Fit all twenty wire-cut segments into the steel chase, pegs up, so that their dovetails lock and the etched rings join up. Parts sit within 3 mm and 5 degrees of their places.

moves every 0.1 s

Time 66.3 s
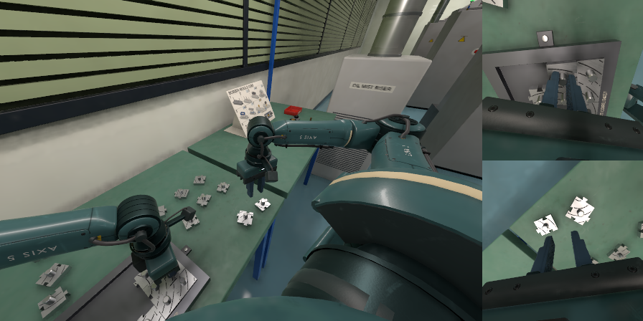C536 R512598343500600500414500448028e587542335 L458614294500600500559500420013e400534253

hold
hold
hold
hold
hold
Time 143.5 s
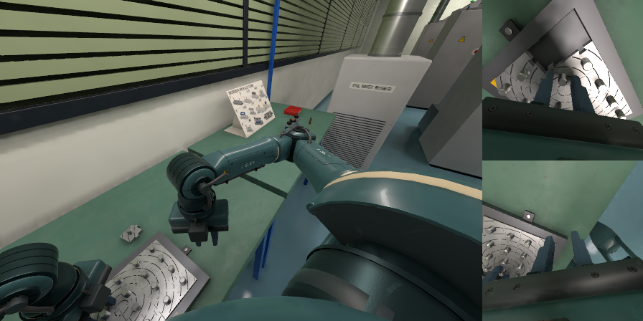C536 R481597302500600500600500506028e539555349 L430615273500600500492500600028e385521227

L500496500
L500490500
L499485500
L496484501e500488492
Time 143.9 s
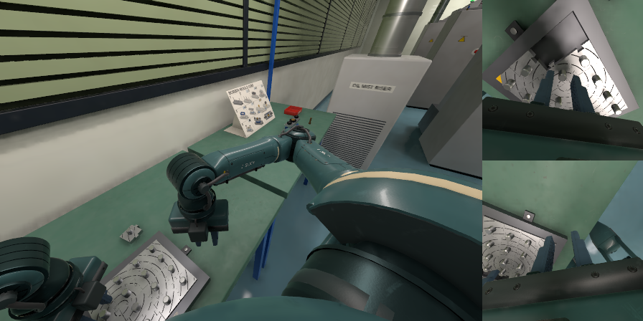C536 R481597302500600500600500506028e539555349 L430610273500600500491500600028e385519225

L488487502
L477491504
L463496507
L452500509
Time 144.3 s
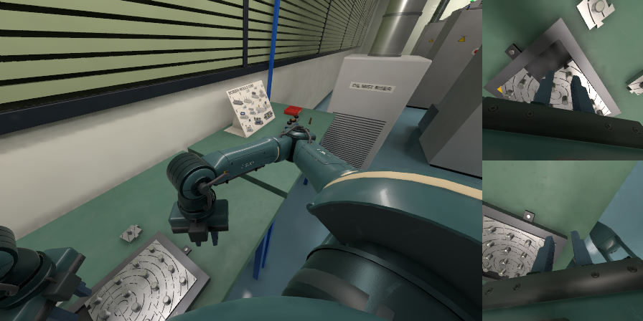C536 R481598302500600500600500506028e539555349 L419607275500600500491500600028e383518219

L447503509
L447505508
L457507507
L470508505e496514496
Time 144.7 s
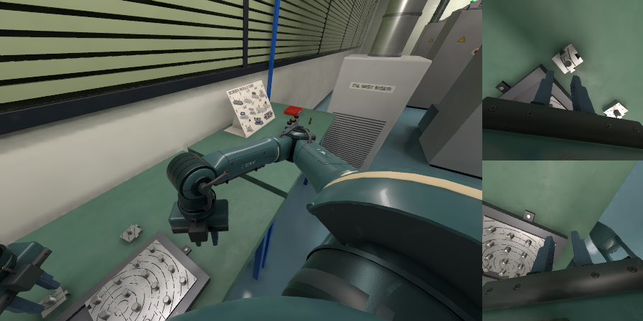C536 R481598302500600500600500506028e539555349 L396609279500600500492500600028e380522213

L483507503e497513498
L492505501
hold
hold
hold
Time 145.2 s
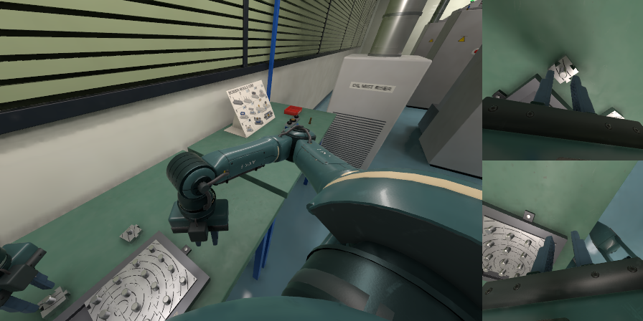C536 R481597303500600500600500506028e539555349 L393611279500600500491500600028e379525212

L500505501
L501511501
L501513500
L500512500
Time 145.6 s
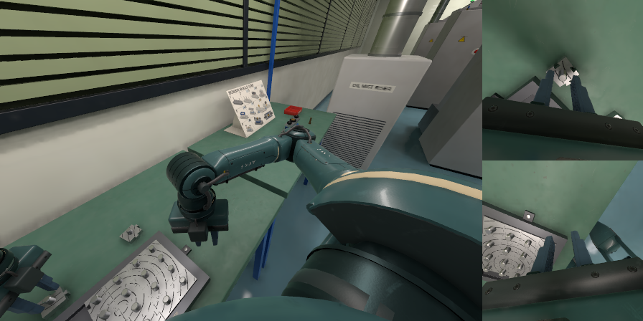C536 R481597302500600500600500506028e539555349 L393614280500600500492500600028e379527213

L500509500
L500505500500500500472
hold
hold
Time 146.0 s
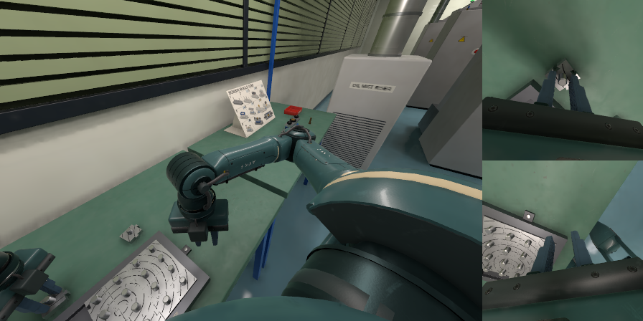C536 R481597302500600500600500506028e539555349 L393617280500600500492500600018e379528214

L500500500
hold
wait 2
L500495500
L501490500500501500500
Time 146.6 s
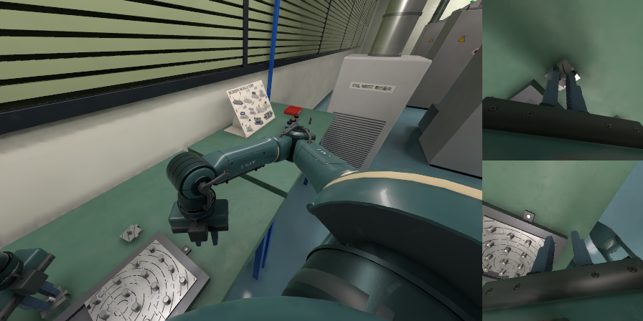C536 R481597302500600500600500506028e539555349 L393617280500600500491500600013e379528213

L503484499500508500500
L507481496500516500500
L515484493500527500500
L522490490500536500500
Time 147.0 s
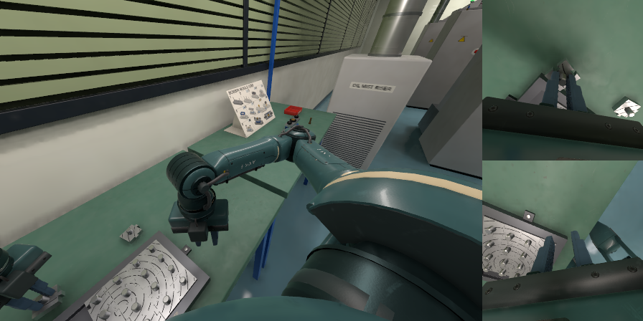C536 R481597302500600500600500506028e539555349 L397610278500600500516500599013e379525211

L529496485500540500500e500495495
L535498483500542499500e500495496
L537499482500543499500e501497500
L536500482500543500500e501498502
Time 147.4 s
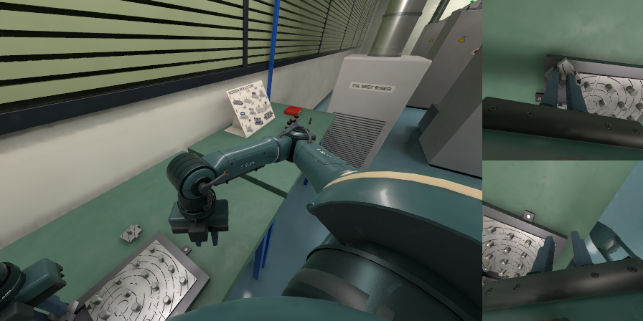C536 R481598302500600500600500506028e539555349 L409609272500600500566500575013e379524209

L532500484500543500500e501498504
L526500488500540499500e502499506
L519500491500531499500
L511501494500521500500
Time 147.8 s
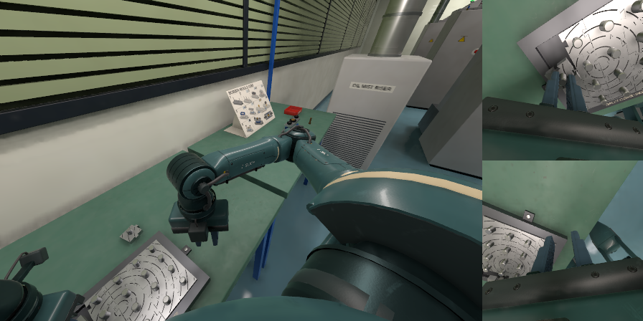C536 R481597302500600500600500506028e539555349 L423609265500600500598500518013e380523211

L505502498500511500500
L501503500500504500500
L500502500
L500501500
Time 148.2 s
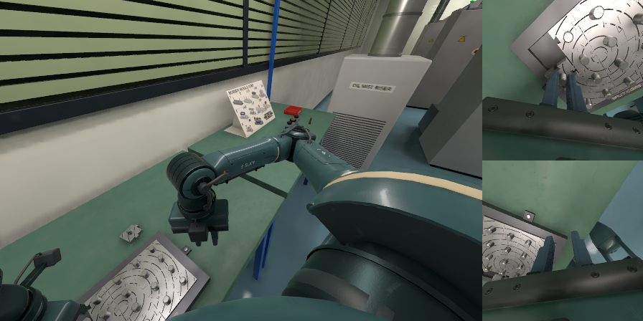C536 R481597302500600500600500506028e539555349 L424610265500600500600500507013e380524212

hold
hold
hold
L500500500
L500501500499501500500
